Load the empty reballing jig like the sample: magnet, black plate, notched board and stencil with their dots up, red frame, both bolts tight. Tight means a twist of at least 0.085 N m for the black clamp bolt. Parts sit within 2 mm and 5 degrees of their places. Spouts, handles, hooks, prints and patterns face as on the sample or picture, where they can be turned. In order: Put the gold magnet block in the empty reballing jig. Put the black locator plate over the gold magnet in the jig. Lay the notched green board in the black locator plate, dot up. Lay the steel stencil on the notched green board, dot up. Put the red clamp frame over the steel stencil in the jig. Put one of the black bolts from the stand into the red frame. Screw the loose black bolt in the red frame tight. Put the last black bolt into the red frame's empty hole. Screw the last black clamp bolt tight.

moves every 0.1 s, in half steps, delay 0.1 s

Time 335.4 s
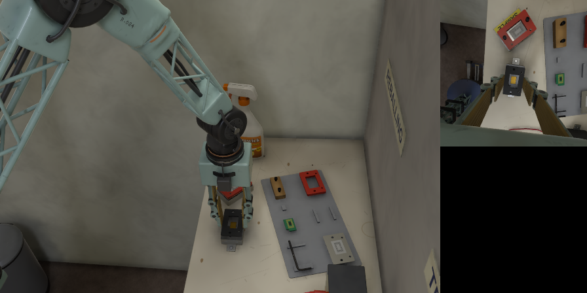C541 R486744457500600500599500486055e439558420

R500508500
R500506500
R500504500
hold
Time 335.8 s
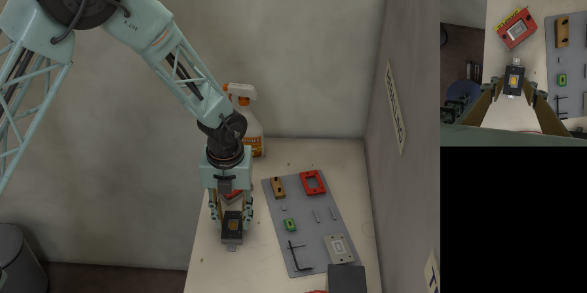C541 R486746457500600500599500486055e440559421

hold
hold
R500500500500500500510
R500500500500500500507
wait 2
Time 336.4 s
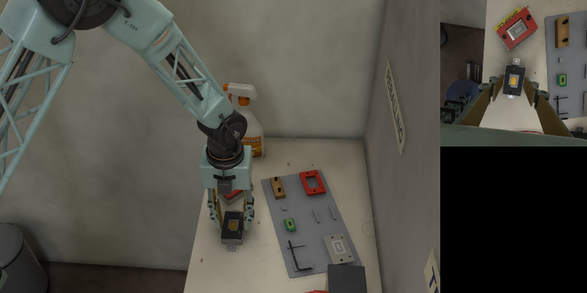C541 R486746457500600500599500486065e440559421

R500498500
R500494500
R502482501
R504470500
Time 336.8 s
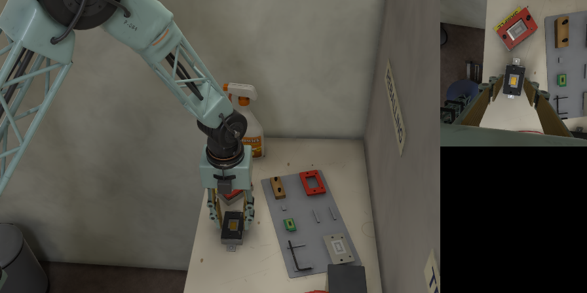C541 R486744457500600500599500486062e439558420

R519468500500496500492
R542478498500490500500
R568490498499486502481
R589498497500482500500
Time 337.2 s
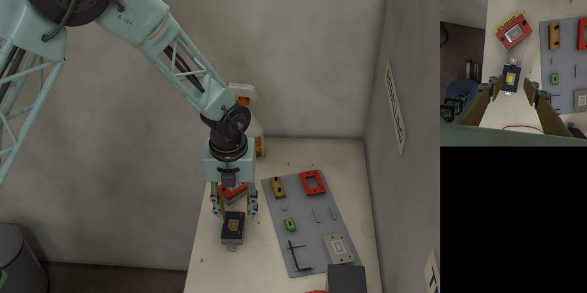C541 R494739456500600500600500492053e440557417

R601500497500480500485
R604500497501480498500
R598502498499482497500
R587504498500482496500
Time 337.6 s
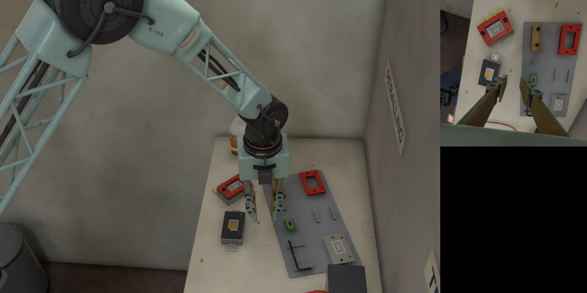C541 R513739456498600500600502505039e451565415

R565512498500486496500
R537520497500492496500
R516524501
R503520502
